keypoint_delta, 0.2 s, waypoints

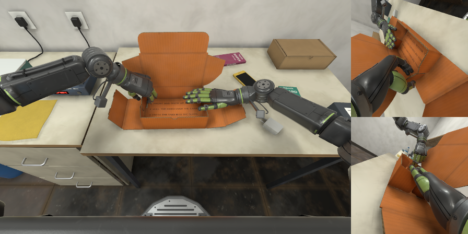R 117 512 377, -50 86 -4, -86 -50 12, 29, tips 55 104 75, 26 143 97, 5 153 102, -18 145 97, -40 122 85. L -125 459 408, -10 93 35, -99 -12 4, 23, tips 15 -28 123, 23 -66 125, 7 -66 125, -10 -42 60, -22 -41 54. Base. Head 0 55. Camera 517, 0 82 57, 100 0 0

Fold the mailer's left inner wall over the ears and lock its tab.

R500515498508503498499500499t500497505i500500500m500500500r500500500l500498502 L498480501480497501518503500t500510501i500490500m499489500r500502504l501502504 B500500500 E499499
